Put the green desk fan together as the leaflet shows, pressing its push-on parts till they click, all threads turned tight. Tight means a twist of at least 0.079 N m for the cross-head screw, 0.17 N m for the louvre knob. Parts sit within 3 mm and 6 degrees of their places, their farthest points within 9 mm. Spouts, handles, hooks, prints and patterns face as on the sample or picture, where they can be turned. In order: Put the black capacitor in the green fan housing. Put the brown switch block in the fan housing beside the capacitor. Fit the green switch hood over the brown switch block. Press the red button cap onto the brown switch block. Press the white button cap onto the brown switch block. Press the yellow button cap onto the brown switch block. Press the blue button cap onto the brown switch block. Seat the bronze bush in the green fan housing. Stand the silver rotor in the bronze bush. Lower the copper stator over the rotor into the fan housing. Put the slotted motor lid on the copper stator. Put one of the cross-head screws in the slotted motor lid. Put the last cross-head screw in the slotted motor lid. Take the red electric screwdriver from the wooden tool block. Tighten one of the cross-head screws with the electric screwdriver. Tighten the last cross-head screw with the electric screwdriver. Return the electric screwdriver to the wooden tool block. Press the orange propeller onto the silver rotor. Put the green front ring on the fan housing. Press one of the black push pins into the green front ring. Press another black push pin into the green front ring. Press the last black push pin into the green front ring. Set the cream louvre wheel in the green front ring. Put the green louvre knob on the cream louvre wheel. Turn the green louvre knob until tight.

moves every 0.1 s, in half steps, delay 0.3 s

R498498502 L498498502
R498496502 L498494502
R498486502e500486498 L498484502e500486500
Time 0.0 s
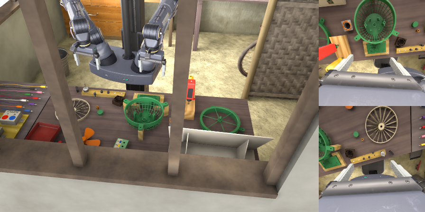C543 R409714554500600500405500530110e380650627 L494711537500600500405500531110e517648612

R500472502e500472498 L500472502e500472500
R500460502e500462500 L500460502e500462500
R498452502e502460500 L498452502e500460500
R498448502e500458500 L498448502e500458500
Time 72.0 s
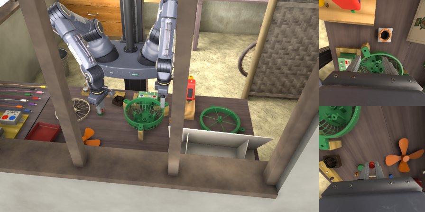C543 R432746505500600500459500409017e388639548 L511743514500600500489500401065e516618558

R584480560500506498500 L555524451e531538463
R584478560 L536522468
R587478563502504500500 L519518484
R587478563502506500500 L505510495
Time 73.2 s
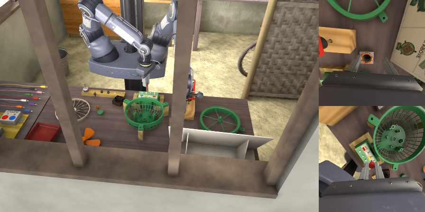C543 R488734543500600500448500414017e424629557 L530752497500600500489500401065e526631544

R510574510
R501558504
R498536502
R498516500
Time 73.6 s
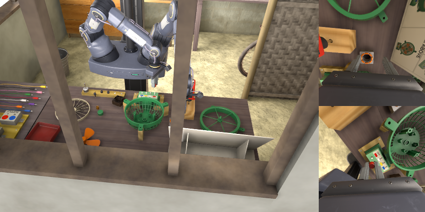C543 R498744550499600500447499415017e437634558 L530752497500600500489500401065e526631544

hold
hold
hold
hold
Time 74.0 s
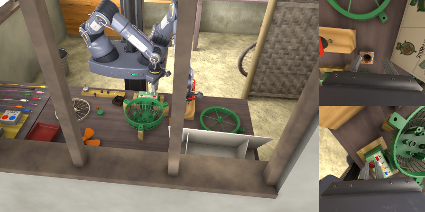C543 R498751550500600500447500415017e442638556 L530752497500600500489500401065e526630544

hold
R497500503 L496496501
L494496501
hold
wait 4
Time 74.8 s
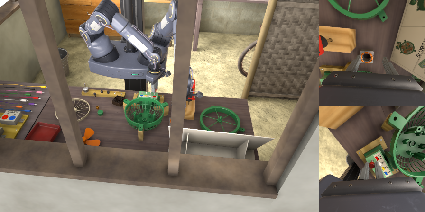C543 R498751550500600500447500415017e441638556 L530752497500600500489500401065e525630545

hold
R497500503
R496502501
R498506498
R498508498
R498510500
R498510500
R500510500
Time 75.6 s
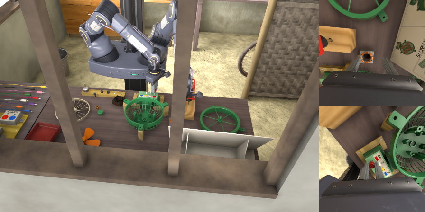C543 R497752549500600500447500415017e442638555 L530752497500600500489500401065e526630545

R500508502
R498508502
R498510502
R498510502
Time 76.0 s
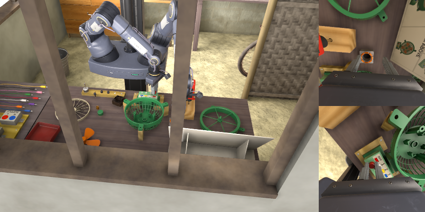C543 R497754549500600500447500415017e443640555 L530752497500600500489500401065e526630545

R498512502
R498514500
R498516500
R496518501
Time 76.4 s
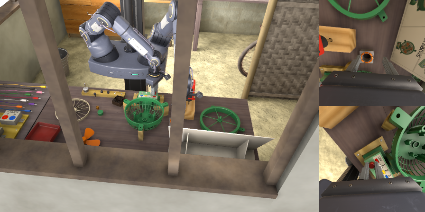C543 R497756549500600500447499415017e444640555 L530751497500600500489500401065e526630544

R498500500
hold
R498500502
hold
hold
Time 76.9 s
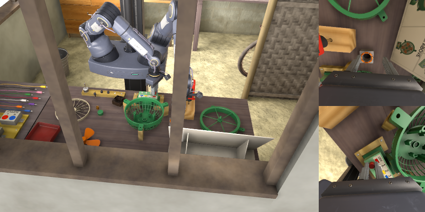C543 R497756549500600500447500415017e443641555 L530752497500600500489500401065e526631544

hold
R498500502500500500510
R497500503
hold
hold
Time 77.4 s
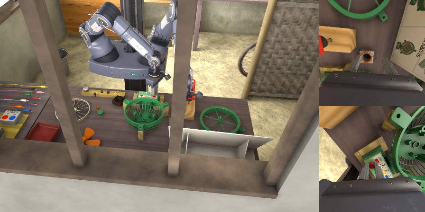C543 R498756549500600499447499415017e444640555 L530752497500600500489500401065e526630545

hold
R498492502
R498484502
R498472502
